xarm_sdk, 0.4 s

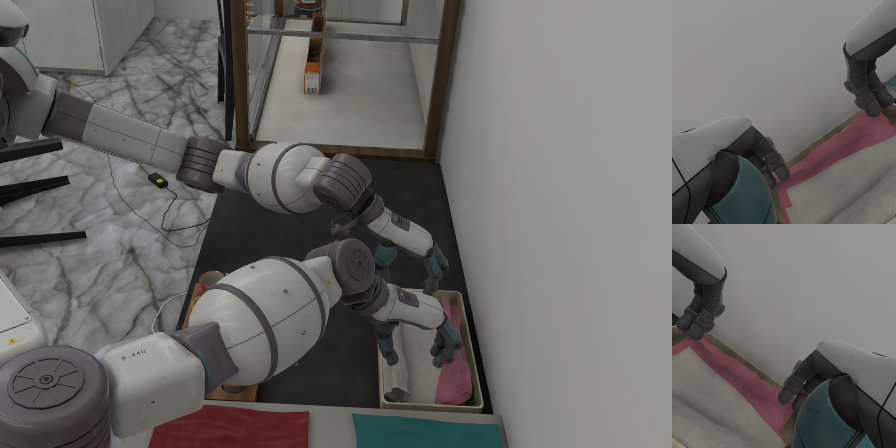R 825 -385 101, 13 -2 -99, 98 -16 13, 55, tips 21 20 153, 30 96 155, 6 96 154. L 870 -212 101, 12 -4 -99, -94 30 -13, 56, tips 21 -20 153, 30 -96 155, 6 -96 155. Base. Camera 483 -1104 927, 21 79 -58, 97 -22 5
right.set_servo_cartesian([825.4, -385.1, 101.4, 172.7, 0.1, 80.4])
right.set_gripper_position(395)
right.move_thumb(21.4, 20.4, 153.0)
right.move_index(30.2, 96.2, 154.6)
right.move_middle(6.0, 96.1, 154.1)
left.set_servo_cartesian([869.8, -211.7, 100.7, -172.7, -0.2, -107.8])
left.set_gripper_position(398)
left.move_thumb(21.4, -19.5, 153.3)
left.move_index(30.0, -95.7, 154.8)
left.move_middle(6.1, -95.7, 154.6)
base.move(0.0, 0.0, 0.0)

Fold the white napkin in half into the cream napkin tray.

right.set_servo_cartesian([824.3, -385.1, 114.9, 173.6, 0.3, 79.9])
right.set_gripper_position(394)
right.move_thumb(21.5, 20.7, 153.0)
right.move_index(30.2, 95.4, 154.6)
right.move_middle(6.1, 95.4, 154.1)
left.set_servo_cartesian([868.8, -211.1, 114.4, -173.4, -0.2, -107.7])
left.set_gripper_position(399)
left.move_thumb(21.6, -19.4, 153.3)
left.move_index(29.9, -95.7, 154.8)
left.move_middle(6.1, -95.8, 154.5)
